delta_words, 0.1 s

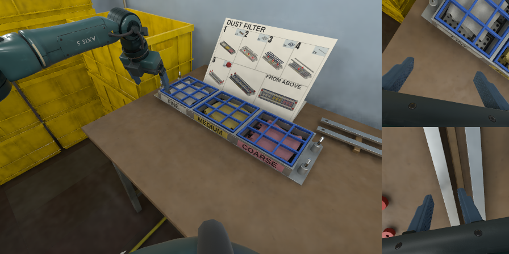R 691 398 268, 0 100 -1, 63 0 78, 41. L -131 319 559, 13 94 32, 93 -1 -36, 100. Base. Head 6 43. Camera 464, 0 68 73, 100 0 0

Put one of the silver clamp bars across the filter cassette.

R right 2 down 14 away 2 tipaway 0 L right 0 B500500500
